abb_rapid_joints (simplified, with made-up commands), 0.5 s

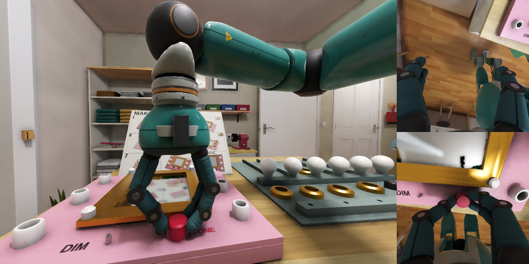R joints 105 51 -72 127 -87 90 11, 359 -63 55, 0 0 -100, -5 -100 0, 20, tips 0 -20 145, 12 17 146, -12 18 146. L joints 28 120 22 127 -52 91 -40, 320 301 218, 0 0 -100, 0 -100 0, 126, tips 0 75 145, 12 -74 147, -12 -74 147. Torso joints 414. Base. Head -20 2. Camera 185 -31 174, 94 -34 -3, -34 -94 0
T_ROB_R: MoveAbsJ [105.5,51.3,-71.5,126.5,-87.4,89.5,11.1], v10, fine, tool0;
T_ROB_R: g_MoveTo 20.2;
T_ROB_R: Set_thumb [0.0,-20.1,145.5];
T_ROB_R: Set_index [11.5,16.9,146.4];
T_ROB_R: Set_middle [-11.5,17.7,146.4];
T_ROB_L: MoveAbsJ [27.8,120.1,21.8,127.2,-51.7,91.1,-39.8], v10, fine, tool0;
T_ROB_L: g_MoveTo 126.1;
T_ROB_L: Set_thumb [0.0,75.1,145.4];
T_ROB_L: Set_index [11.5,-74.1,146.5];
T_ROB_L: Set_middle [-11.5,-74.1,146.5];
Set_torso [413.8];
Set_base [0.0,0.0,0.0];
Set_head [-19.9,1.6];

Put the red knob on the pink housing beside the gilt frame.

T_ROB_R: MoveAbsJ [107.0,51.5,-70.0,126.4,-84.9,90.7,11.3], v40, fine, tool0;
T_ROB_R: g_MoveTo 22.2;
T_ROB_R: Set_thumb [0.0,-20.2,145.5];
T_ROB_R: Set_index [11.5,18.1,146.4];
T_ROB_R: Set_middle [-11.5,18.4,146.4];
T_ROB_L: MoveAbsJ [27.7,120.2,21.8,127.2,-51.7,91.1,-39.8], v10, fine, tool0;
Set_base [0.2,0.1,0.0];
